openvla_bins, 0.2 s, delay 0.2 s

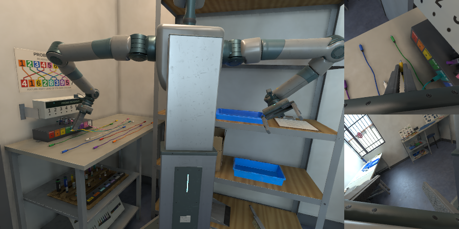R 499 43 829, -27 50 -83, -71 47 52, 128. L -635 91 1205, -36 91 -19, -75 -17 64, 10. Base. Camera 1235, 4 -98 -20

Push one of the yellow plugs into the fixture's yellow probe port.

128 128 128 128 128 128 255 131 115 124 128 157 132 0 128 128 128
